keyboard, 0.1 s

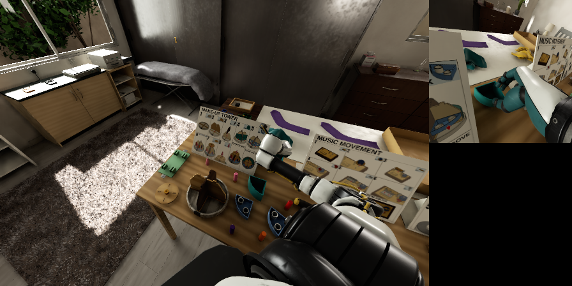R 329 599 571, 1 93 36, 95 -12 27, 26, tips 15 26 124, 24 67 126, 7 67 125, -10 40 66, -21 39 59. Base. Head -34 43. Camera 741, 0 68 73, 100 0 0

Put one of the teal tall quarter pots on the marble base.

> f8 w2 x1
